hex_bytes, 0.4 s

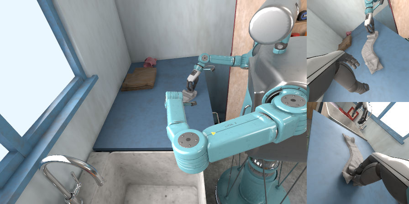R 144 741 1041, -11 99 -8, -82 -14 -56, 0, tips 14 39 124, 22 47 125, 4 49 126. L -3 646 698, 0 100 3, 22 3 -98, 63, tips 15 -8 124, 21 -86 125, 4 -86 125. Base. Camera 1634, -11 61 79, 99 17 0

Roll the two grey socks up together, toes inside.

8058507C89C38087E4FFF800800800800800800800800800800800800800800800595800800800800800800800800800800800800
